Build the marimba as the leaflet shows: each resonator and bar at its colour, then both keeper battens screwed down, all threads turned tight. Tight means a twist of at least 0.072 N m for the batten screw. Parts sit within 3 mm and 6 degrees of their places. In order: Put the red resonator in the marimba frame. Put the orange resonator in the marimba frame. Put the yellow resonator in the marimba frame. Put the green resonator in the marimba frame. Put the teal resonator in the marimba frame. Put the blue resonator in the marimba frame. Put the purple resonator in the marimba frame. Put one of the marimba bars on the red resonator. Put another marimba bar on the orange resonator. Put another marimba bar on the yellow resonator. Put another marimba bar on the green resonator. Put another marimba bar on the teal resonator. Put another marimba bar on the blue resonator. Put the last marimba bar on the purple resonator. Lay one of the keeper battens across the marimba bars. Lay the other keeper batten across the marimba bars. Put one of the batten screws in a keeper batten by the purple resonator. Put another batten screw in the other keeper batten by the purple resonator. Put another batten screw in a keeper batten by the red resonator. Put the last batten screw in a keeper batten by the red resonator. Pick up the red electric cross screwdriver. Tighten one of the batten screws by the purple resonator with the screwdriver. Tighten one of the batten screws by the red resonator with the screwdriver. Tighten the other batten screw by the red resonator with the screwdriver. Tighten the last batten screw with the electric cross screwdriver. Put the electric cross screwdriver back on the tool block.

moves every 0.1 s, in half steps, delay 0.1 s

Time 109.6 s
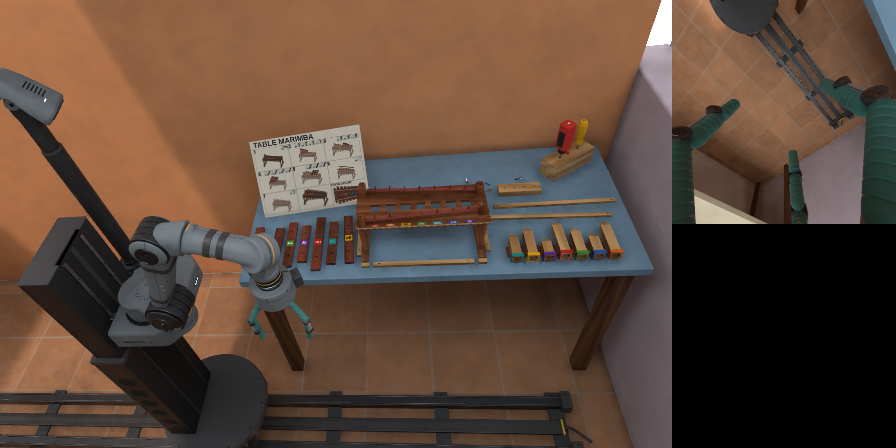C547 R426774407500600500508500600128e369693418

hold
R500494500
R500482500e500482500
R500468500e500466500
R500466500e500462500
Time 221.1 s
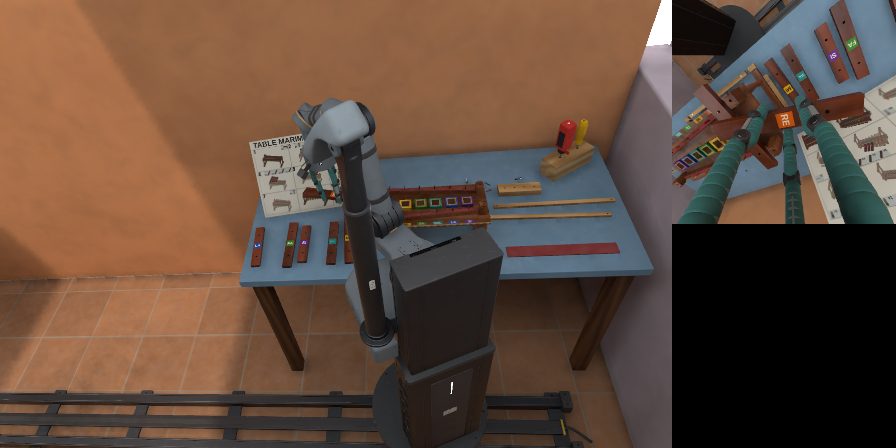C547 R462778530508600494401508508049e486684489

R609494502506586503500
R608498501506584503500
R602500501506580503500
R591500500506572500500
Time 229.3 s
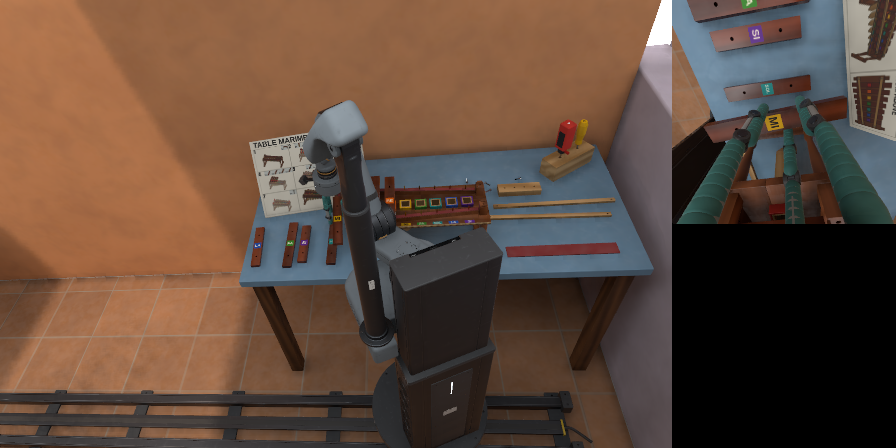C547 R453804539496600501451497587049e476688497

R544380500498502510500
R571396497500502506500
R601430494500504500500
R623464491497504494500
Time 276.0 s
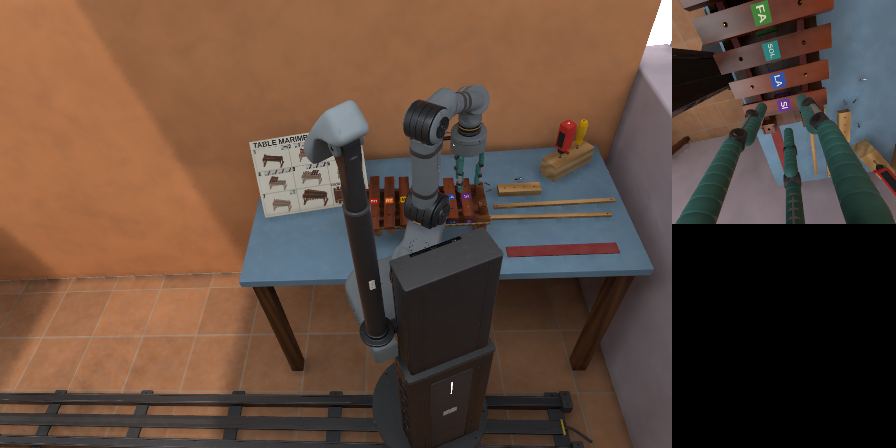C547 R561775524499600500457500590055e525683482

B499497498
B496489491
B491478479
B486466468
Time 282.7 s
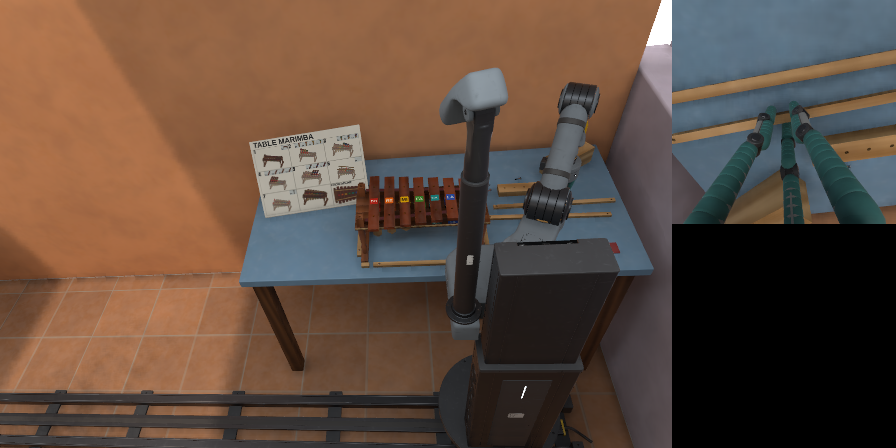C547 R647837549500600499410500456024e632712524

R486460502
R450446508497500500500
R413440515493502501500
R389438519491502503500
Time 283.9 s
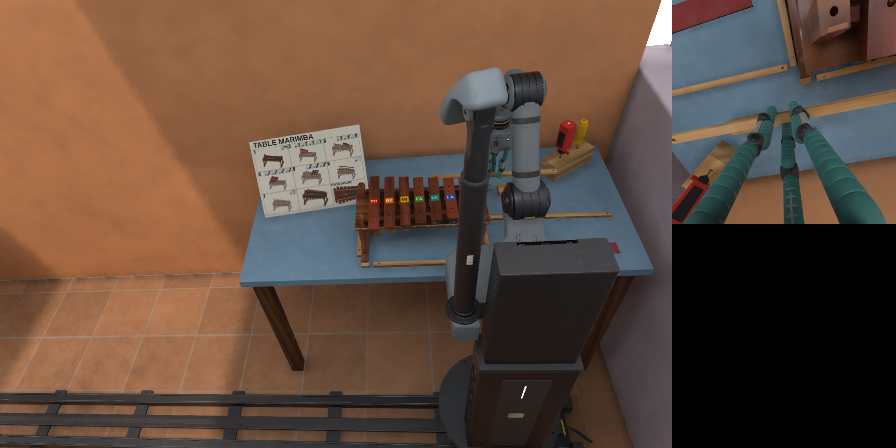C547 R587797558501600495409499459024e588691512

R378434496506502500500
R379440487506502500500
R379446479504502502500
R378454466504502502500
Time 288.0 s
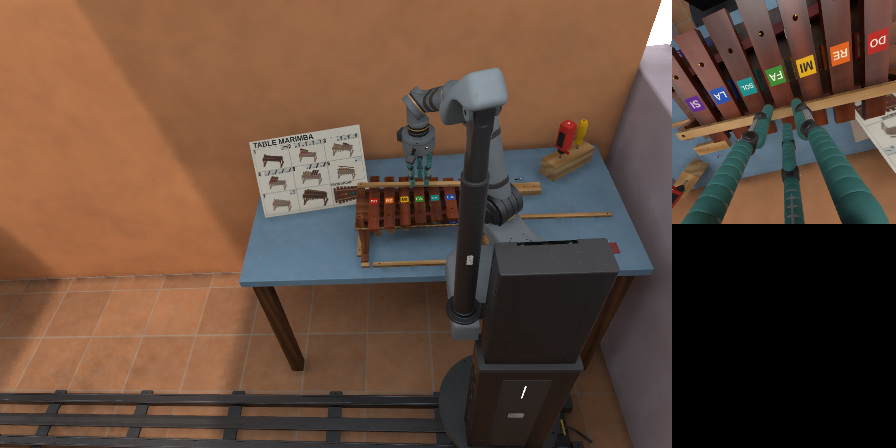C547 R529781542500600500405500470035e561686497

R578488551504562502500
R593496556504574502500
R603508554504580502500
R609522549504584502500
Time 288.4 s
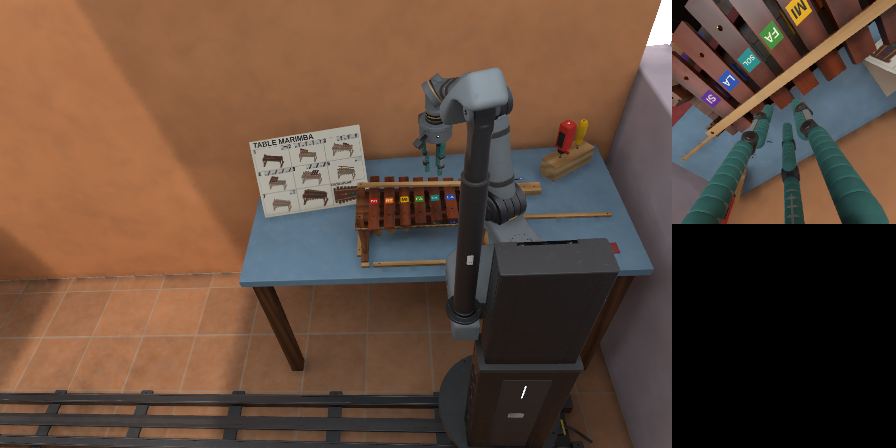C547 R547779552499600503402498518035e569686499

R608536539503584500500
R608546528501584501500
R606554516499584501500
R607558504497584500500
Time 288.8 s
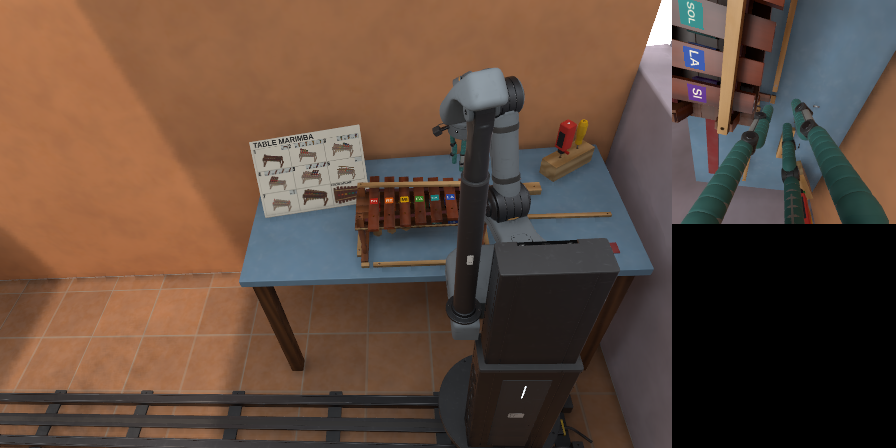C547 R571787559499600504432497573035e577688505

R606558491496584501500
R605558481496582501500
R607560474494582500500
R607560468496584498500
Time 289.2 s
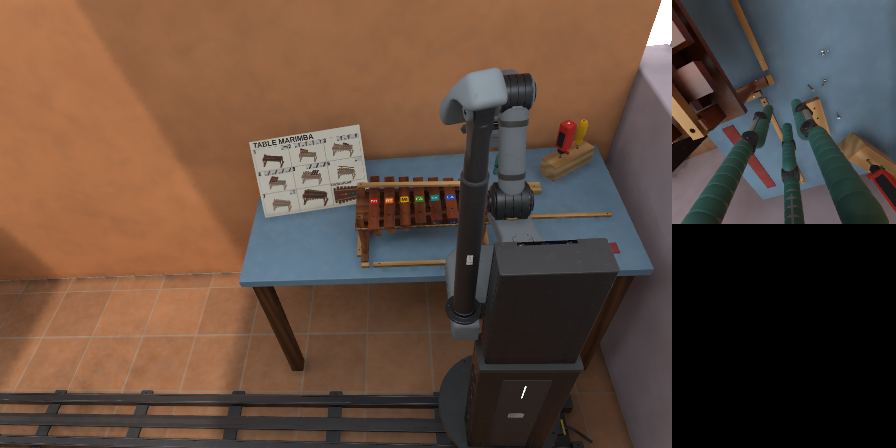C547 R594800556499600500488500599035e588691512

R606560464497584497500
R605560460499584499500
R600558458500582497500
R595554461500576497500
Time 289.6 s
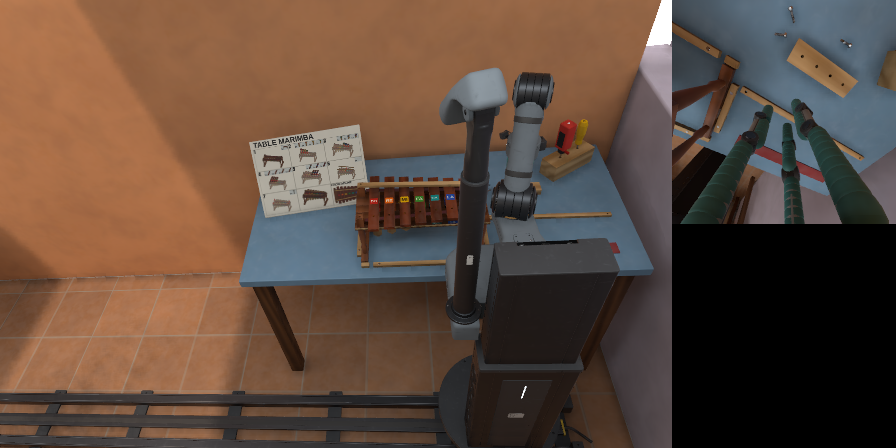C547 R616814547498600498550502587035e603695515

R585546465502568496500
R575540469502560496500
R557538474502548496500
R542538480503534497500
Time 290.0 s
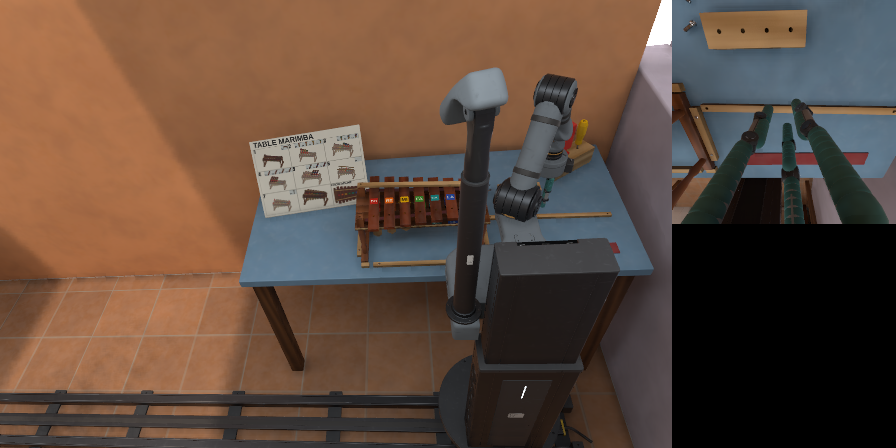C547 R634824539499600500585501552035e616700516

R524538488501520499500
R511534495500508497500
R503524500500502497500
R499510501
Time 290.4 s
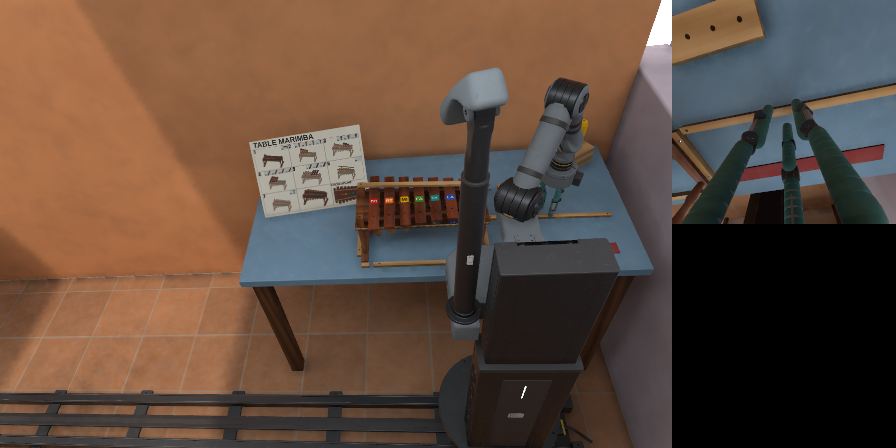C547 R638832537500600500591500541035e621705518

hold
hold
R500500500
hold
hold
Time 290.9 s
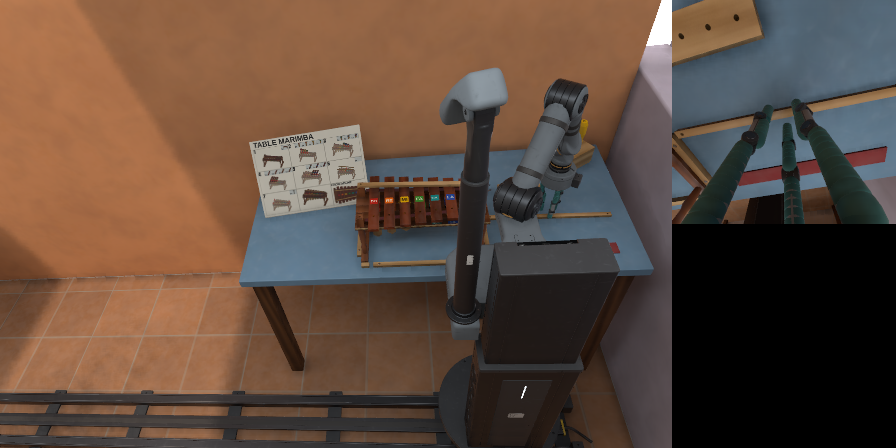C547 R638832537500600501591499541035e621705518

hold
R499510499
R497518500
R499522501
R501518501
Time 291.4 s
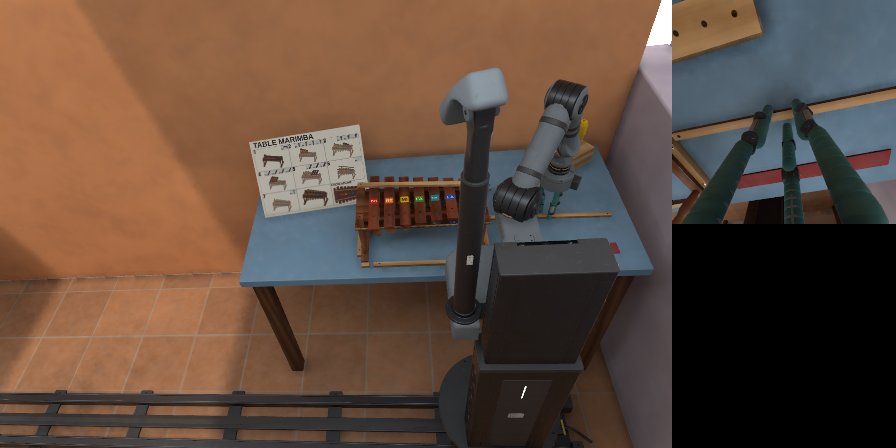C547 R638835537500600500591500541035e622707520

R500510500
hold
hold
R500500500
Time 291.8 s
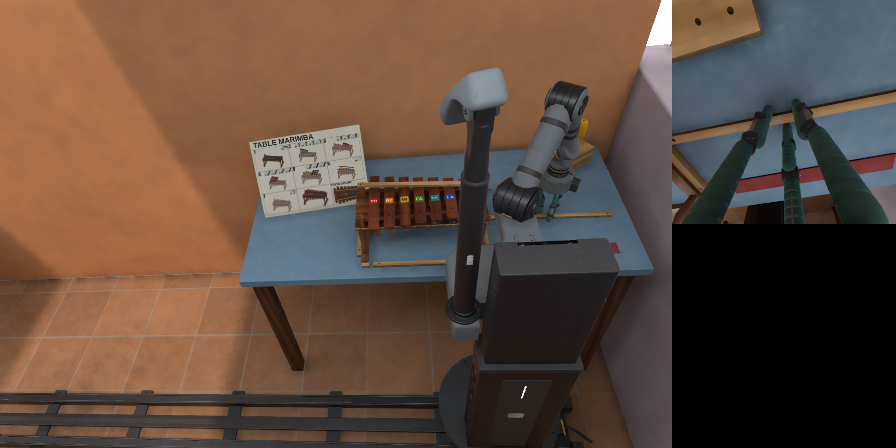C547 R638837537500600500591499541035e622708521

R500500500500498500465
hold
R500500500500500500500
hold
hold
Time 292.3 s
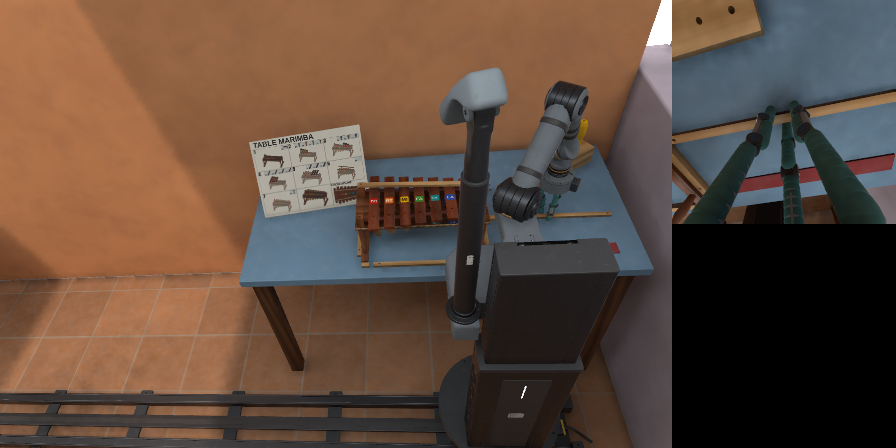C547 R638837537500600500591499541026e622708521

hold
hold
hold
R500498500
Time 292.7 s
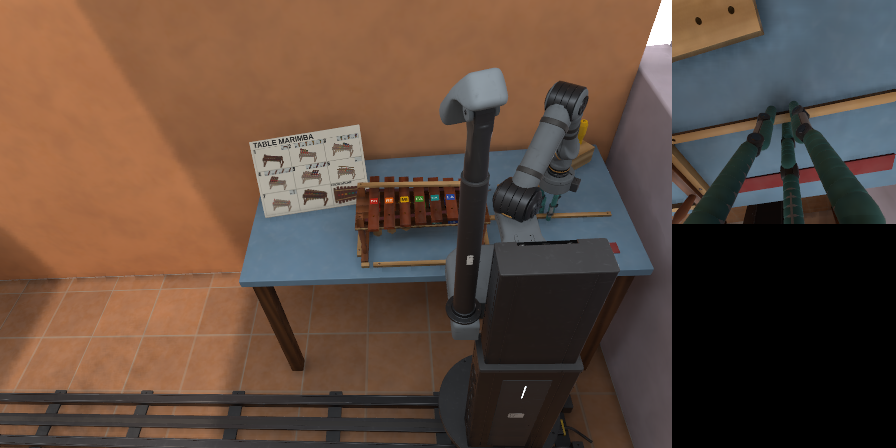C547 R638837537500600500591499541024e622708521

R499480501
R491458508500502500500
R468438527501508499500
R442424546504512499500
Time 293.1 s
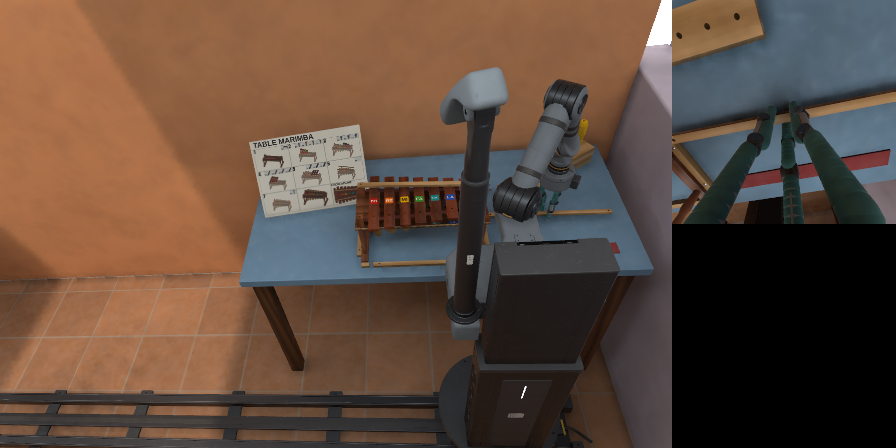C547 R637831538501600501592499540024e616703518

R420416552504512499500
R409416549504508499500
R405416542504502499500
R400416536506496500500
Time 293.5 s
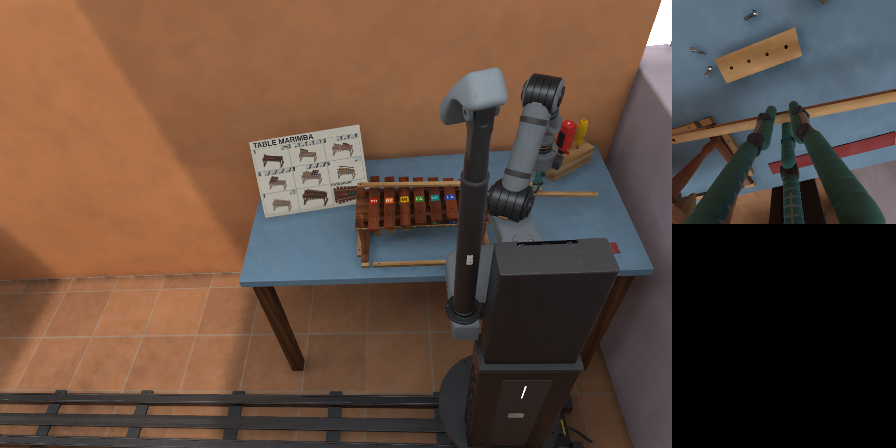C547 R620813550503600505594496533024e596693512

R396416532506492500500
R393416526507492499500
R392418519507492499500
R391420509507494499500
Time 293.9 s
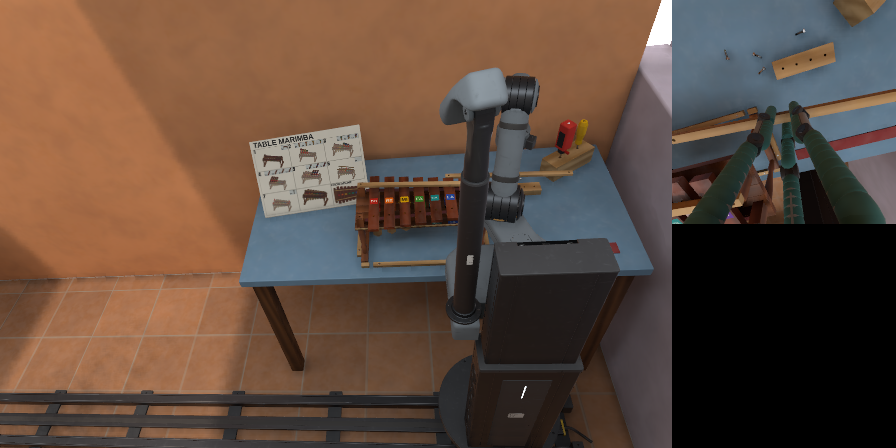C547 R598794556504599510592492537024e579687501

R386428492506496500500
R382440473503496503500
R384456452497496503500
R388472435493494501500
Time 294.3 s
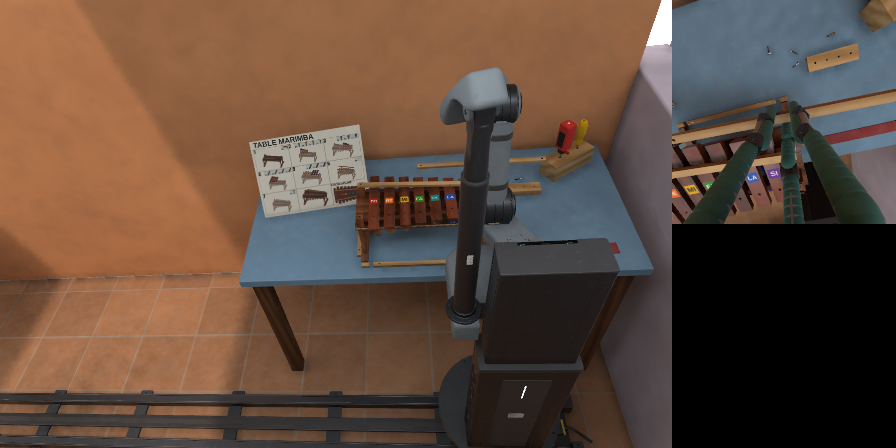C547 R573780554504599514591491540024e566684488

R390486420490494501500
R395494412487494501500
R398500406487492501500
R401504406487492501500
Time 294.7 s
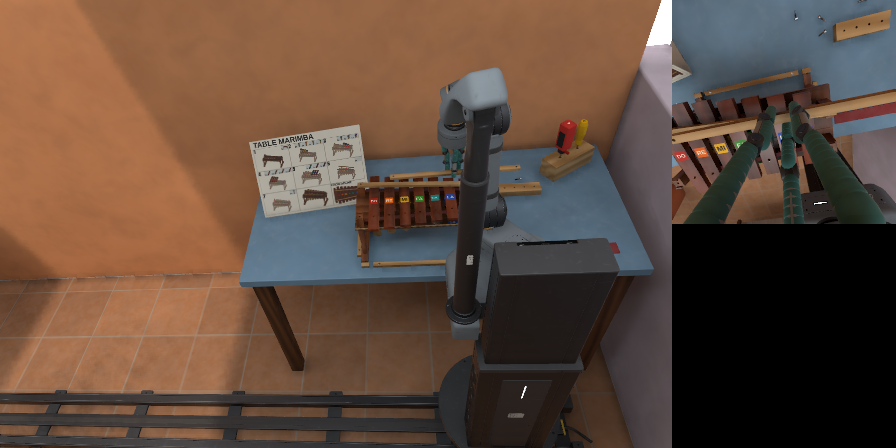C547 R550777537503600508589494545024e558683476

R404504406489494502500e480498461
R411506411491494503500
R430512428494496503500
R449520449496498504500
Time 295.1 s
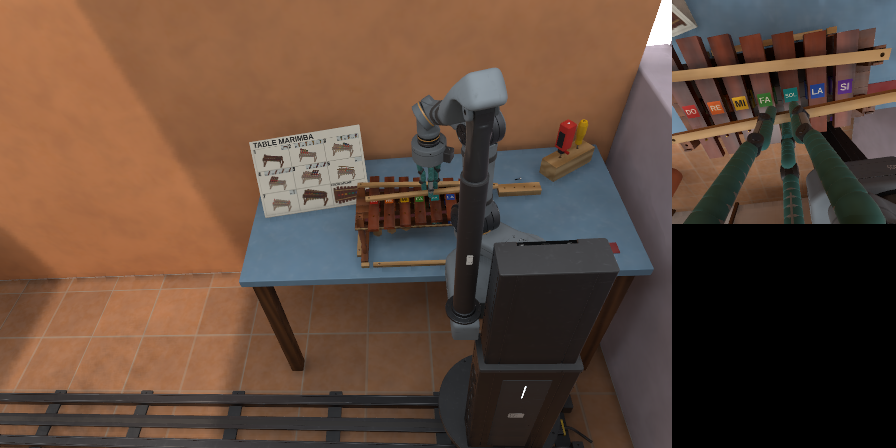C547 R530778519502600502587497549024e553683468

R473528474e479502492
R492530491e480502502
R500518500
R501506501
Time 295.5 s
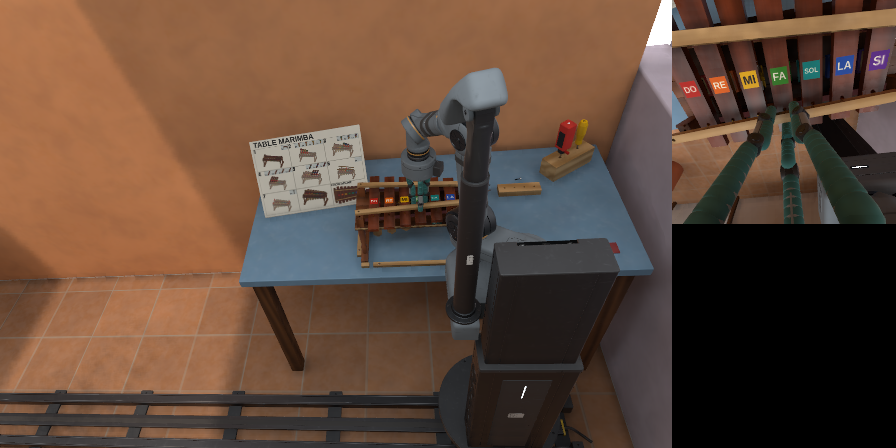C547 R524784513500600500587500549024e549683467

hold
hold
hold
hold
hold
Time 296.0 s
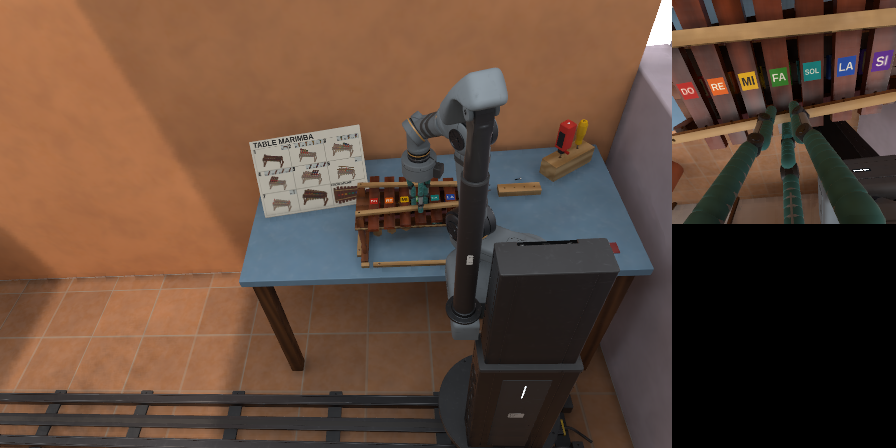C547 R524784514500600501587500550024e549683467

R500504500499500499500
R501508501
R501512501497500500500
R500510500
R500506500
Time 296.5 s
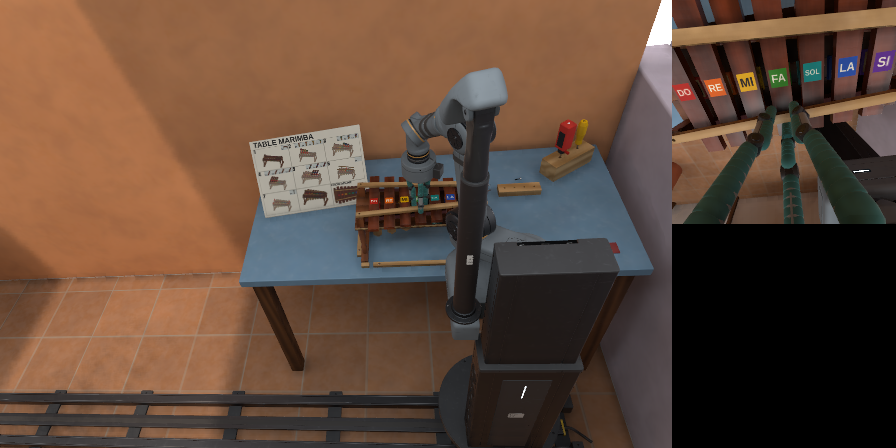C547 R525786514501600499587500549024e548683470

hold
hold
hold
hold
hold
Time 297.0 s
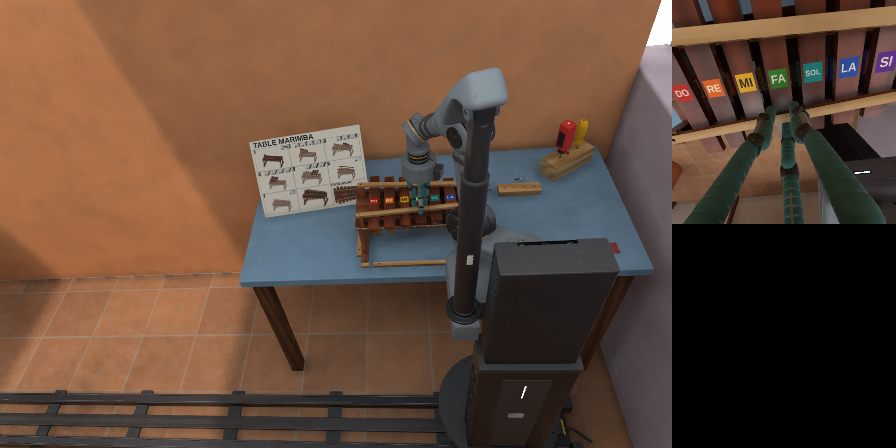C547 R525786514500600499587500550024e548683470

hold
R500502500500500500510
hold
hold
hold
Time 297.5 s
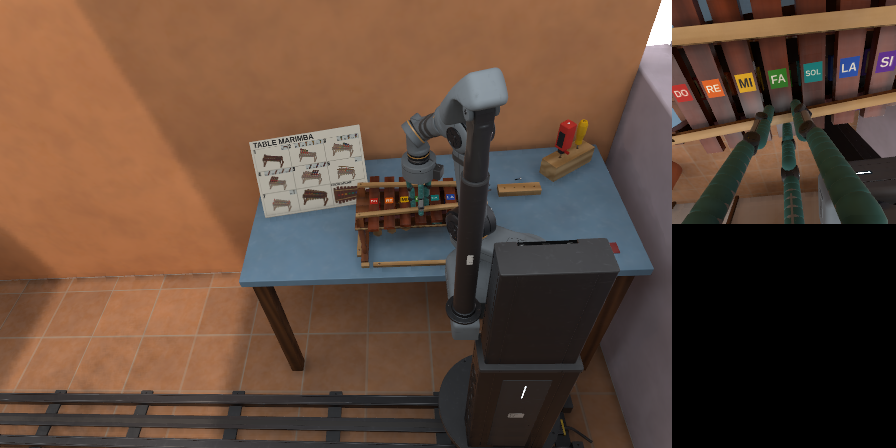C547 R525786514501600499587500550035e548683470

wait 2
R500496500
R500488500
R500480500
R500476500
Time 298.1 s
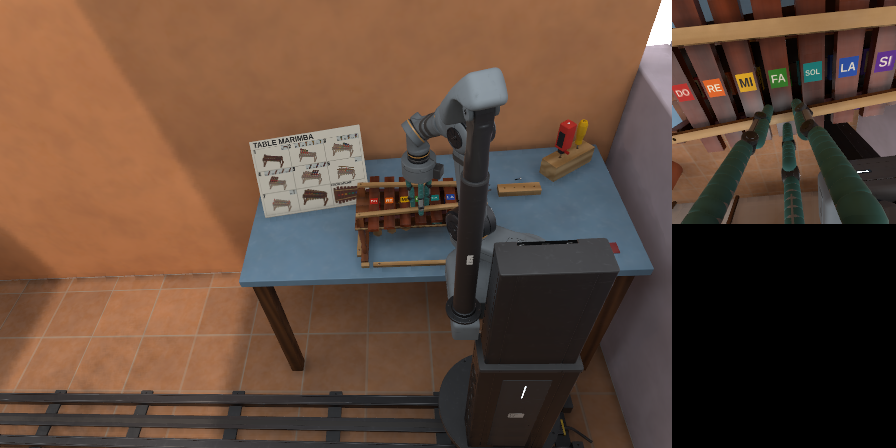C547 R525785514500600499587500549035e549683468

R500480500
R500490500
hold
hold
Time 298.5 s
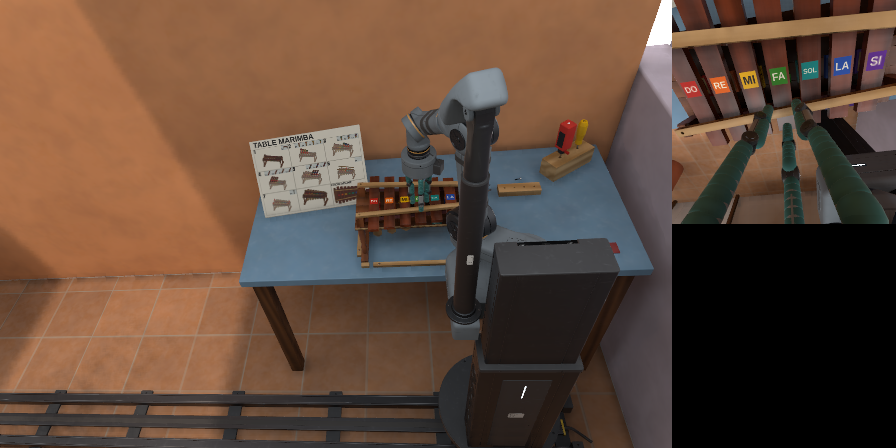C547 R525781514500600499587500550035e550683467

hold
R508496520500500500484
R518494546500502497500
R534490578
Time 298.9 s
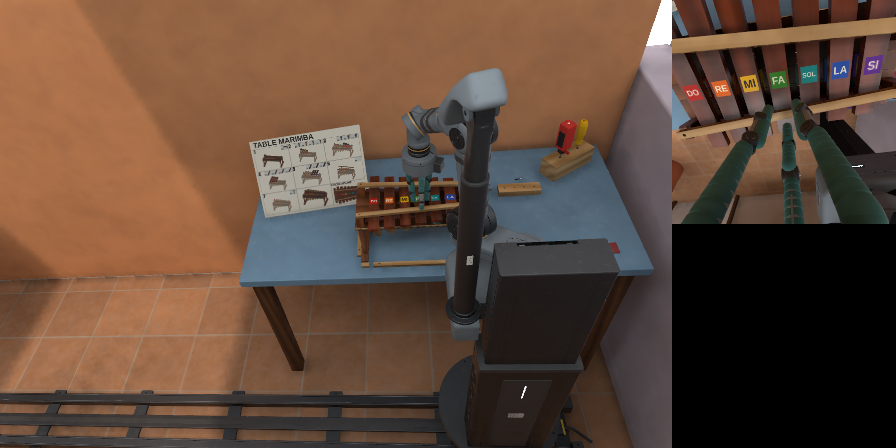C547 R527780518501600499587499549028e550683471

R548488601500504497500
R557490617
R561498621501504499500
R562514620500504500500
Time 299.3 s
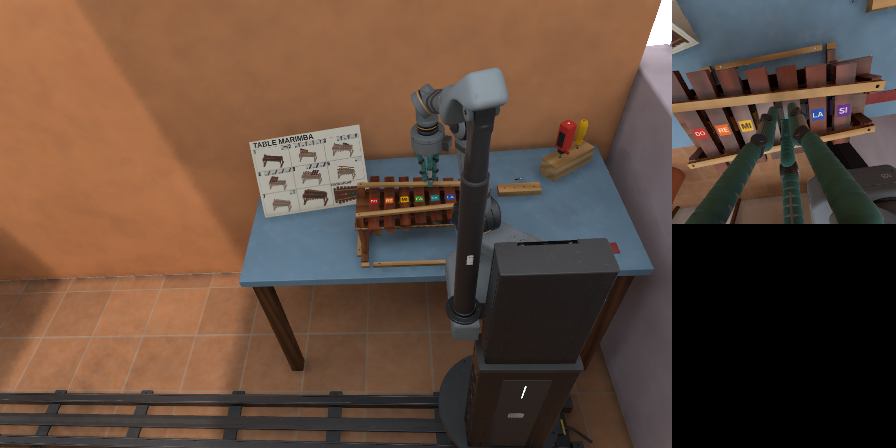C547 R539778542503600499588498547019e552685489

R565532614500504500500
R567556604499504501500
R566574594497502500500
R565588581496502501500
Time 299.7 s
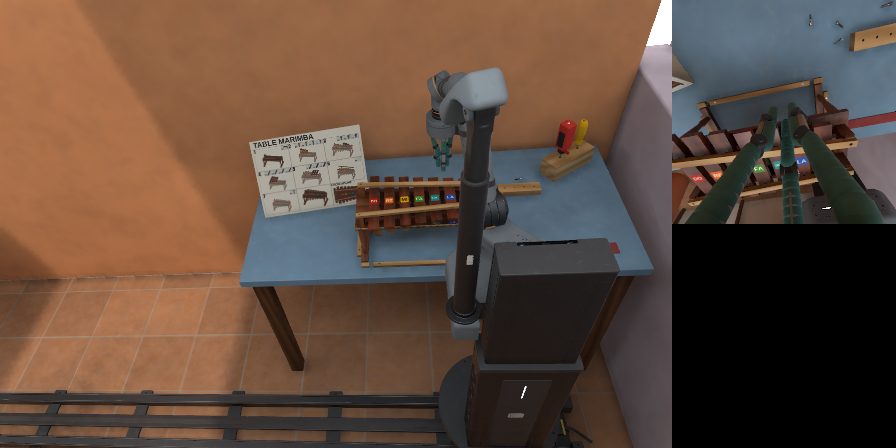C547 R554789564503600495590500545019e558694513

R564596574496502501500
R563600570499502501500
R560602567501502501500
R559600563503504503500
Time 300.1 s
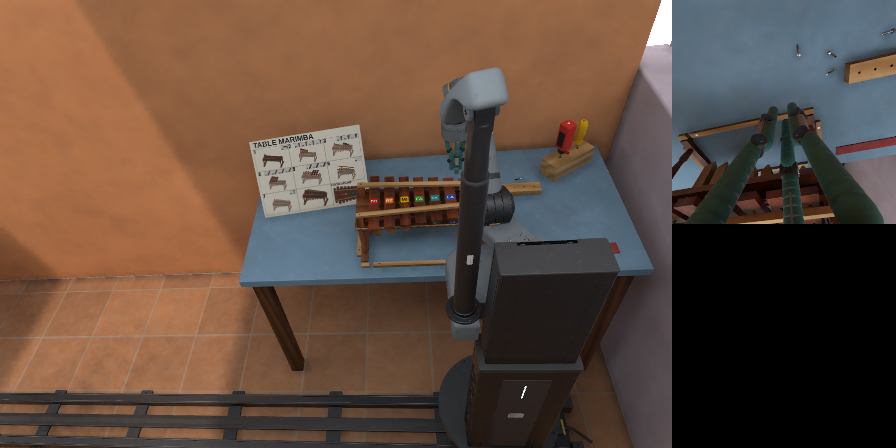C547 R568811579502600490590503543019e567710533

R557594559506502503500
R545582545
R529570531507502502500
R512554516
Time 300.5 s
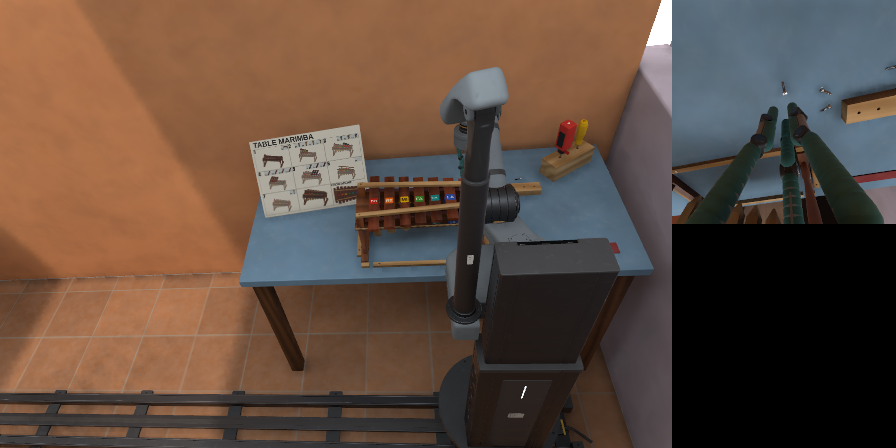C547 R578829588500600492591504542019e575725543

R503538506503500500500
R499520501
hold
hold
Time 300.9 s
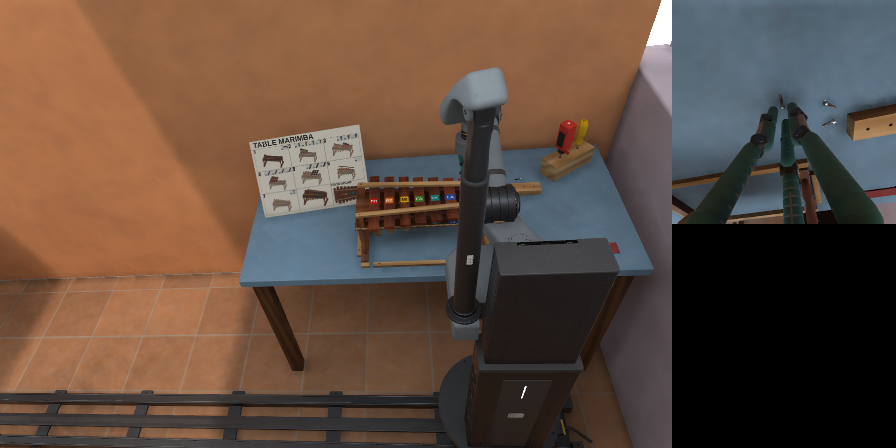C547 R579834589500600493591503542019e575728545

hold
hold
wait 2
R500506497
R500514497500502500500
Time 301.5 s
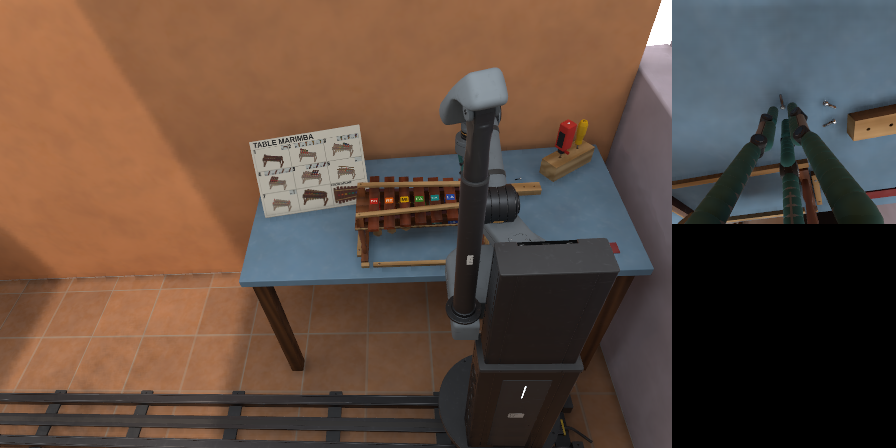C547 R579834589500600493591503542019e575728544

R499516499
R500514500
hold
hold
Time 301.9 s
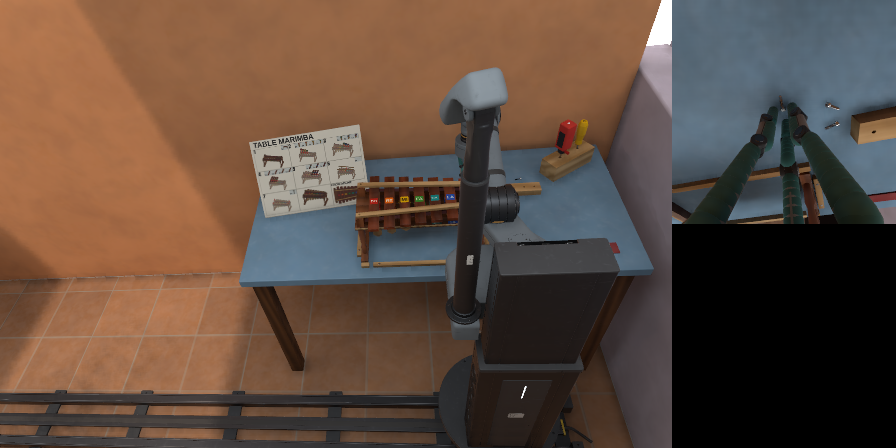C547 R579837588500600493591503541019e575730545

hold
R500502500500500500490
hold
hold
hold
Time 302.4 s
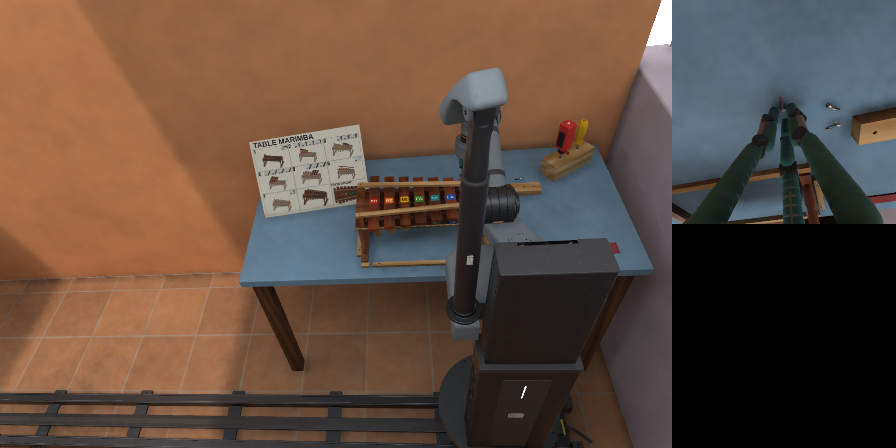C547 R579837588500600493591503541012e575730545

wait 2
R500500500500500500497
hold
R501490499
R501472499500502500500
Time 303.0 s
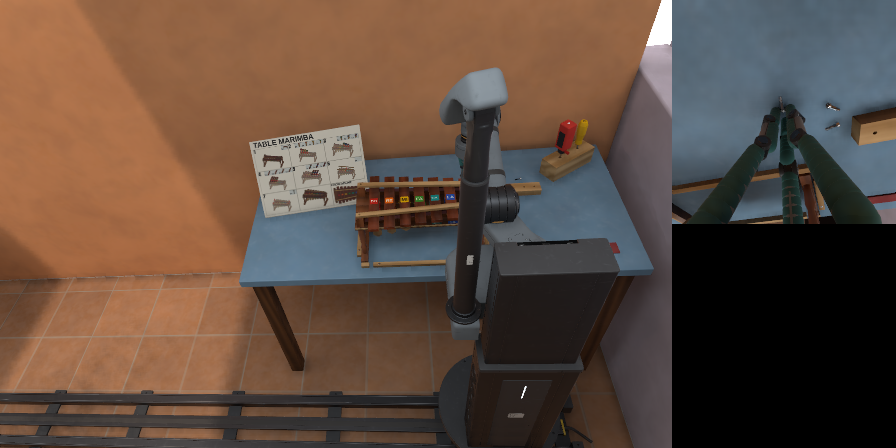C547 R579837588500600493591503541011e575729545

R505454487494508505500
R508448468487520515500
R516440450479530525500
R519430438473538533500
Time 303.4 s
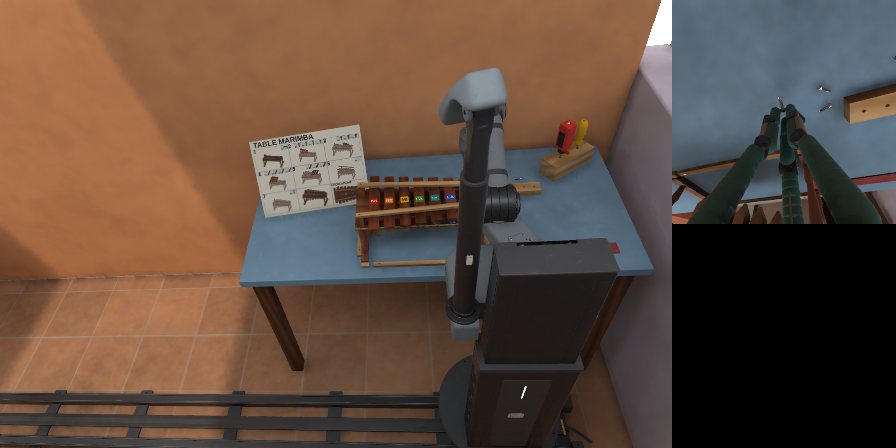C547 R580826582489598486595515528011e581723542

R518422434469540537500
R516420433468540539500
R516420435469540540500
R516422438469540540500
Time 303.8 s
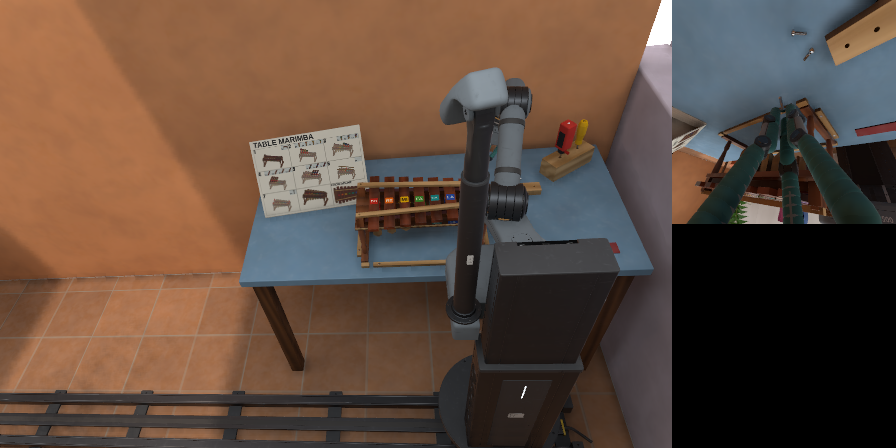C547 R583809568457587476590543494011e598716537

R518420440466540540500
R516418441463538540500
R513418441463536540500
R510418441463534540500
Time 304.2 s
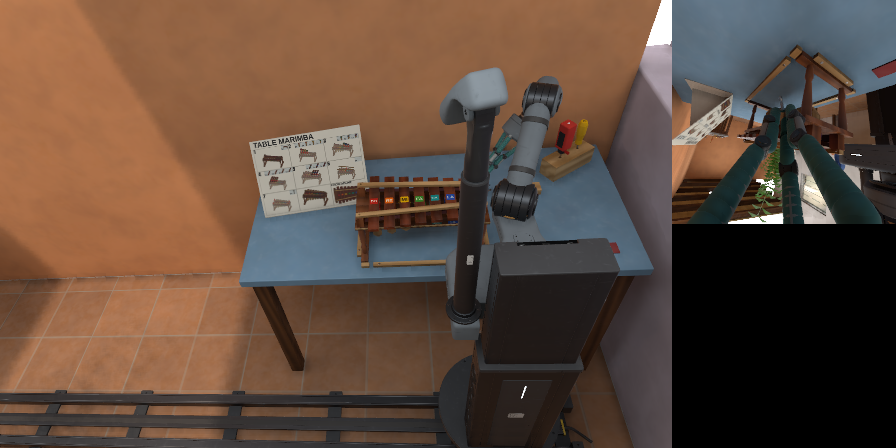C547 R586791555427564475568561458011e614713530

R502424441462530541500
R492436442459526541500
R481450444458522542500
R468462445459516541500
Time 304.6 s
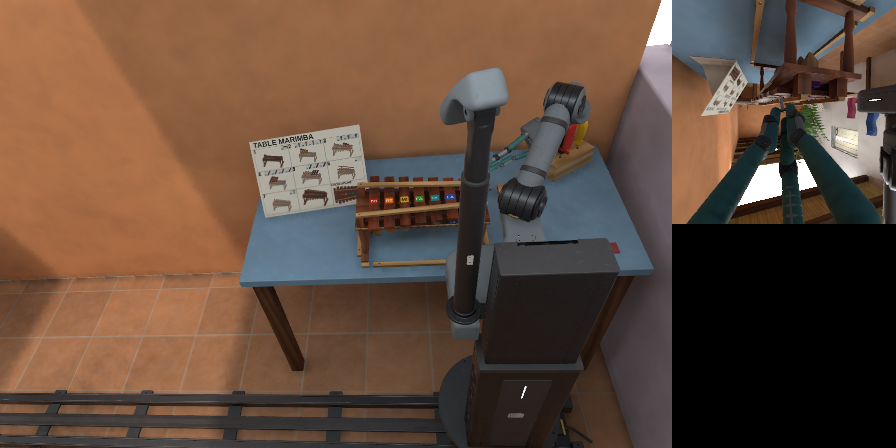C547 R584777543408533479537561430011e626713525

R463478452463512537500
R466494463471508530500
R477510475480504519500
R489524488
